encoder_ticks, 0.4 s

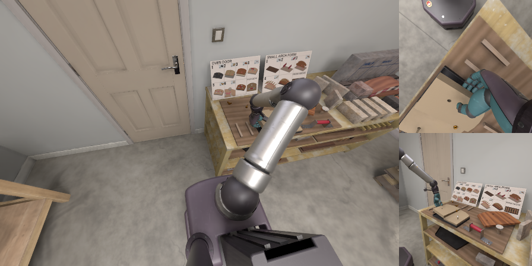R joints 47 57 21 82 -53 43 -88, 486 -397 863, 1 -83 -56, -1 56 -83, 40, tips 15 20 124, 21 74 125, 4 75 126, -12 76 121, -27 76 109. Torso joints 712. Base. Camera 13 138 1586, 55 -11 -83, -20 -98 0
2585,2696,2292,2982,1448,2540,1046,40,15,20,124,21,74,125,4,75,126,-12,76,121,-27,76,109,712,0,0,2048

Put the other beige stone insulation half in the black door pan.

2757,2737,2461,2908,1627,2693,802,37,15,20,124,21,73,125,4,72,125,-12,74,121,-27,76,109,711,0,0,2048
